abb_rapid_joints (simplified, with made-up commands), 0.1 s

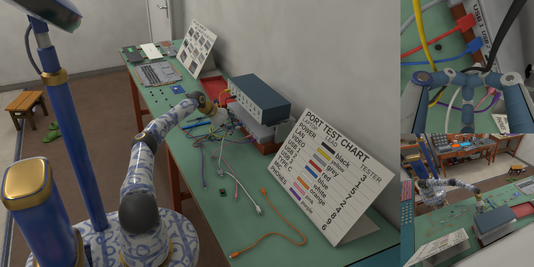R joints -82 95 -104 56 80 62 86, 580 504 871, 68 -2 -74, 43 -80 42, 0, tips 0 -7 134, 4 4 132, -9 6 134. Torso joints 480. Base. Camera 28 -630 1722, 27 78 -57, 94 -34 -3
MoveAbsJ [-81.9,95.3,-103.8,55.6,79.9,61.6,85.9], v10, fine, tool0;
g_MoveTo 0.0;
Set_thumb [0.0,-7.4,133.7];
Set_index [4.2,4.1,131.8];
Set_middle [-8.5,6.2,133.8];
Set_torso [480.1];
Set_base [0.0,0.0,0.0];

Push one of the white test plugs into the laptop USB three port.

MoveAbsJ [-79.8,95.4,-103.4,52.8,79.7,60.7,86.8], v150, fine, tool0;
g_MoveTo 16.7;
Set_thumb [0.0,12.6,115.7];
Set_index [-17.8,-9.9,107.8];
Set_middle [16.5,-9.8,106.8];
Set_base [0.0,0.1,0.0];
